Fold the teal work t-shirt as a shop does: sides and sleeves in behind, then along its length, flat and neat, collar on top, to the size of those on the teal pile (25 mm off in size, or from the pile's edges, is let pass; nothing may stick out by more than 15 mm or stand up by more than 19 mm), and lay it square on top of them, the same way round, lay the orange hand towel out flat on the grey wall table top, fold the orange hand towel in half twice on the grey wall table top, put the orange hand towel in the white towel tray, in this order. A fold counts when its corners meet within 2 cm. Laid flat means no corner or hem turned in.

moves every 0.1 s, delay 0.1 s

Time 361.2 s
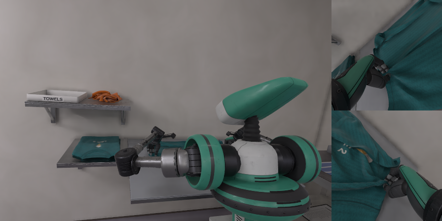C511 R630630576499600503473497596000t516547620i520560625m505558625r487555622l473557609e687592483 L493633531501600502522501402000t517454620i520439624m504441624r487443622l472441609e468594428

Lt502480490i500518494m500508497l500501500
Rt502521489
Li499518493m501508497l500501500
Lt501479489i498518493r500501500l500501500
Lm501508497
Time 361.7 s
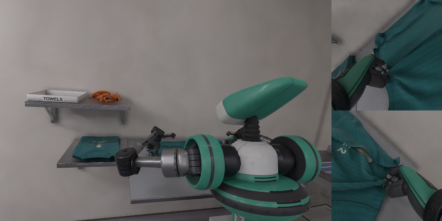C511 R631630576499600503473497596000t517547621i522560625m504558625r487554622l473556609e687592483 L493633531501600502522501403000t518455621i522440625m504442624r487445622l472443609e468594428

hold
Lt502478489
R500505500 L499505500i499519493l500501500
R500503500 L499503500498500501500
R501498499 L498497501r500501500
R502491498499501500500 L497491501t502477488m500509496
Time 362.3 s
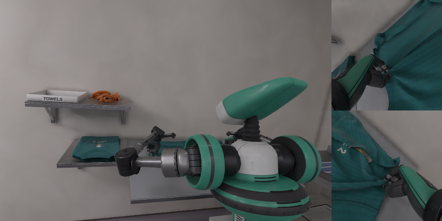C511 R631630576499600503473497596000t517547621i522560625m504558625r487554622l473556609e687592483 L493633531500600501522501402000t517455621i520440626m504442625r487446622l472444609e468594428

R503482498500501500500 L496482502500499501500i500520492r500502500l500501500
R504475497501501500500 L496474502501499501500
R504471496502502500500 L496470503502500501500
R505469496502502500500 L495469504503500501500
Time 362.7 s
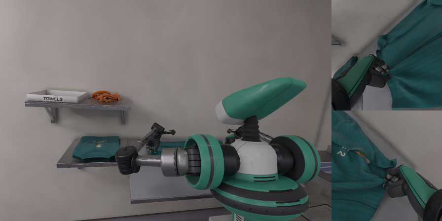C511 R632624576499600503474497597000t517547621i522561625m504558624r487554622l473556609e688591483 L492626532499600501523501403000t518455621i523440626m503442625r487447622l472445609e468593429

R505469495503502501500 L495468505504500501500
R505468494503502501500 L495467505505500501500
R505467493504502501500 L496467504505500501500
R505467492503501500500m500492497 L497467502505500501500
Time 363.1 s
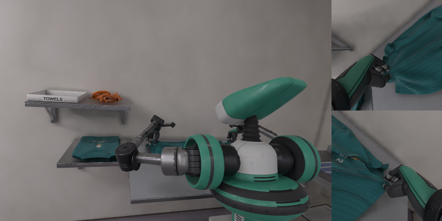C511 R634612574498600507477493597000t517547621i522561625m504558624r487554622l473556609e690587481 L490614534498600506523506403000t518455621i524440626m503442625r487448622l472445609e468590430

R504468491503500501500 L498468500504500501500
R504467491503500501500i498481493l500499500e507488495 L499468497504500501500e498489499
R504467489504500501500t502522489 L500467494504500501500
R504466488504500500500r500499500 L500466491504500501500
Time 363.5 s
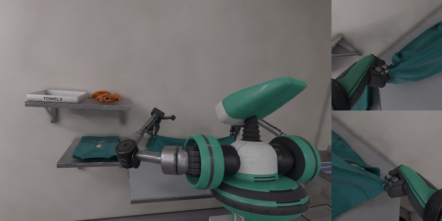C511 R636599571497599512478488597000t517547621i522561625m504557625r487554622l473556609e693583480 L489600534496599512522513403000t518455621i524440626m503442625r487448622l472445609e467586431

R504467486503500501500t502522488m501492496 L500467489504500501500
R504467486503500501500t502523488i498480492m501491496l500499500 L501468488503500500500
R504468485504500501500r500499500 L502468487503500500500
R504469484503500501500 L502468486503500501500
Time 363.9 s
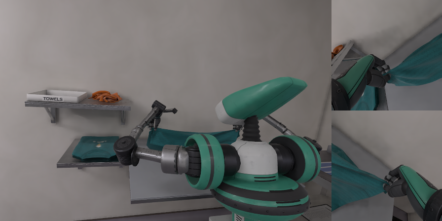C511 R637585565496598517478482596000t517547621i521561626m504557625r487553622l473555609e696580477 L489587531495598518522518404000t518455621i524440626m503442625r487448622l472445609e466583429

R503470483503500501500 L503469485503500501500
R504470483503500500500i500479492 L503472485503500501500
R504472482502500500500 L503473484
R504473481502500500500 L503473483502500500500
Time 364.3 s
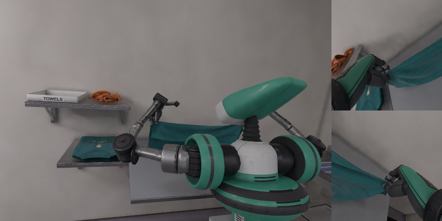C511 R639573559495597522479477595000t516547621i521561626m504557625r487553622l472555609e698577475 L490575525494597522522523405000t518455621i524440626m503442625r487448622l472445609e465579428

R504474480502500501500r500499500l500499500 L504473480502501500500e497489493
R505474478502500501500m500490496 L504475479502500500500
R505476477e506492492 L505476477502500501500
R505476477502500500500e506491491 L505477477
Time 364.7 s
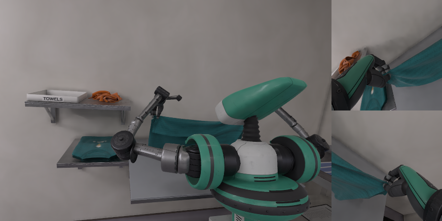C511 R641563551495597525479474594000t517548621i523560626m504557625r487552622l472554609e700574473 L492564518493597525522526406000t518455621i524440626m503442625r487448622l472445609e464576426

R504480479t503523487i497480492 L504480478501500500500
R504484482501499500500 L503484482501500500500
R503489487 L503490487
R502493492 L502493492
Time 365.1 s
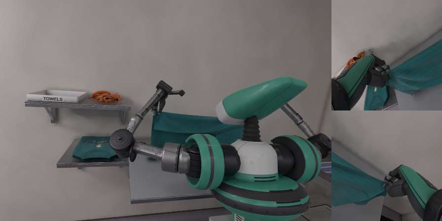C511 R643554542494596528479472594000t515548621i521559626m503557625r487552622l472554609e702572469 L494556509493596527522528406000t518455621i524440626m503442625r487448622l472445609e464573423

R500497496 L501497496
hold
hold
hold
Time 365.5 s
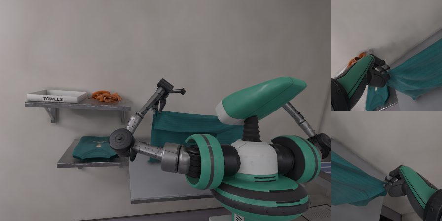C511 R643553540494596527478472594000t515548621i520559626m503557625r487552622l472554609e702571469 L495555507493596527521528406000t518455621i524440626m503442625r487448622l472445609e464572423

hold
hold
R501496499 L500496499
R501491498501500500500e499495500 L500491498501500500500e502496501
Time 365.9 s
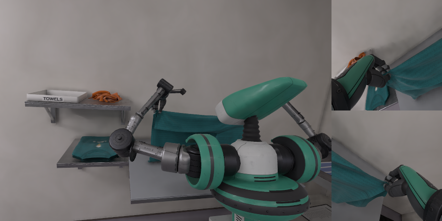C511 R643553540494596527478472594000t515548621i520559626m503557625r487552622l472554609e702571469 L495555507493596527521528406000t518455621i524440626m503442625r487448622l472445609e464572423

R500484498e498490500 L500484498e503491501
R500478498e497483499 L501478497e504484500
R501475497e496481500 L500475497e505481501
R501471499e495478501 L500471499e506478502
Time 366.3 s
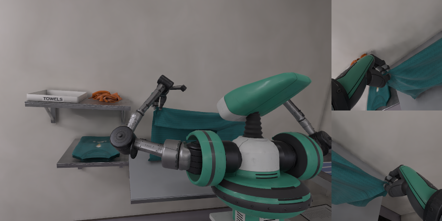C511 R643547540494596528478471593000t515548621i520559626m503557625r487552622l472554609e701567469 L495549507493596528521529407000t518455621i524440626m503442625r487448622l472445609e465569423

R500471500e495477501 L500471500e506477502
R500475500e496478499 L500475500e505478500
R500476500e497479498 L500476500e504478498
R500478500e498479497 L500478500501500500500e503478496
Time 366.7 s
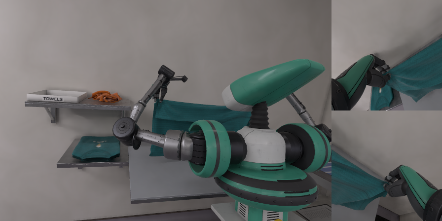C511 R643535539494596528478471593000t515548621i520559626m503557625r487552622l472554609e699558470 L495537506493596528521529407000t518455621i524440626m503442625r487448622l472445609e467560424

R500480500e498481497 L500480500e503481497
R499480500e498482498 L500480500e504481498
R499477500e497480498 L500478500e504479499
R500478500e498480497 L500479500e504479498
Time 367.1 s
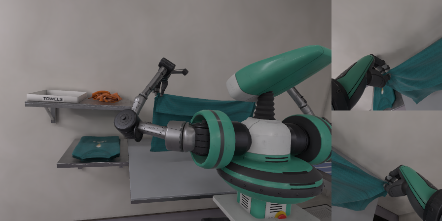C511 R643527539494596528478471593000t515548621i520559626m503557625r487552622l472554609e698550469 L495529506493596529521529407000t518455621i524440626m503442625r487448622l472445609e469551423

R500478500e498479498 L500478500e504478499
R500479500e498481498 L500478500e504479500
R500481500e498482498 L500481500e504481500
R500481501e497482498 L500481501499500500500e504481500
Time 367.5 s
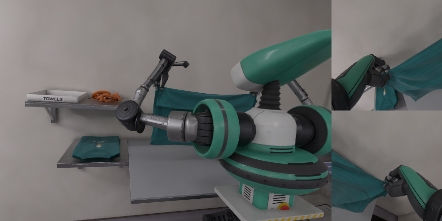C511 R643518539494596528478471593000t515548621i520559626m503557625r487552622l472554609e697541468 L495520506493596529521529407000t518455621i524440626m503442625r487448622l472445609e470543423

R500478501e497480499 L500478501e504478500
R500478500e496480499 L499478500e504479500
R500478500e496480500 L500479500e504481500
R500480500e497481499 L500480500e504481500
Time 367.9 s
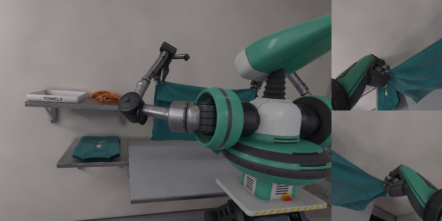C511 R643510540494596528478471593000t515548621i520559626m503557625r487552622l472554609e695533468 L495512507493596528521529407000t518455621i524440626m503442625r487448622l472445609e472535423

R500483501e498483498 L500483501e503483499
R500489501e498489499 L500489501e503489500
Re497496501 Le503497502
hold
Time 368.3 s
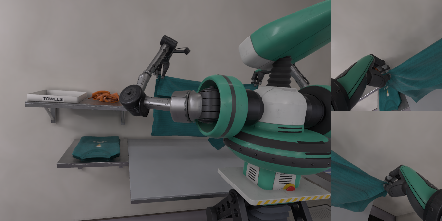C511 R643503540494596528479471593000t515548621i520559626m503557625r487552622l472554609e694527467 L495505507493596528521529407000t518455621i524440626m503442625r487448622l472445609e473528423

L499500500
hold
hold
hold
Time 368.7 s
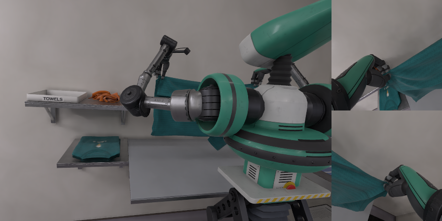C511 R643503541494596528479471593000t515548621i520559626m503557625r487552622l472554609e694527468 L495505507493596528521529407000t518455621i524440626m503442625r487448622l472445609e473529423

R500499499
hold
hold
hold
hold
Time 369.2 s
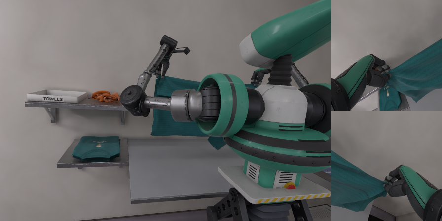C511 R643503540494596528479471593000t515548621i520559626m503557625r487552622l472554609e694527468 L495505507493596528521529407000t518455621i524440626m503442625r487448622l472445609e473529423

hold
hold
hold
hold
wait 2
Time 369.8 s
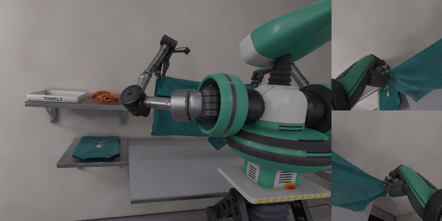C511 R643503540494596528479471593000t515548621i520559626m503557625r487552622l472554609e694527468 L495505507493596528521529407000t518455621i524440626m503442625r487448622l472445609e473529423

hold
R501498498 L500499497
R503498495 L500498494
R505498490 L500497489
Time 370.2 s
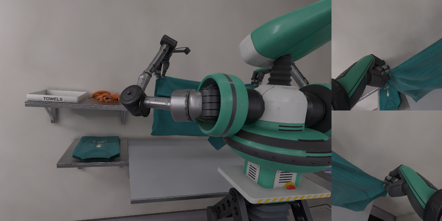C511 R643503540494596528478471593000t515548621i520559626m503557625r487552622l472554609e694527468 L495505507493596528521529407000t518455621i524440626m503442625r487448622l472445609e473529423

R507497485500500501500 L500496485500500499500
R509497481 L500497480
R510497479 L500497477
R509498478 L501498476501500500500
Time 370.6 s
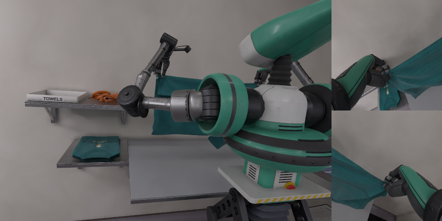C511 R646502534494596528479471593000t515548621i520559626m503557625r487552622l472554609e697527464 L495504500493596528521529407000t518455621i524440626m503442625r487448622l472445609e472529420

R508498478 L502498477
R506500478 L503501477
R505502478 L503502478t501477488
R505505480 L503505480
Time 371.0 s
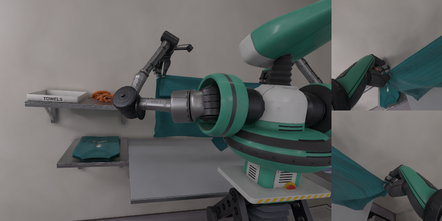C511 R649502525494596529479471593000t515548621i520559626m503557625r487552622l472554609e703527458 L496504491493595529521530407000t518455621i524440626m503442625r487448622l472445609e469530414

R504506483500500501500 L503506483
R503506488 L502506488
R502504493 L501504493
L500502497
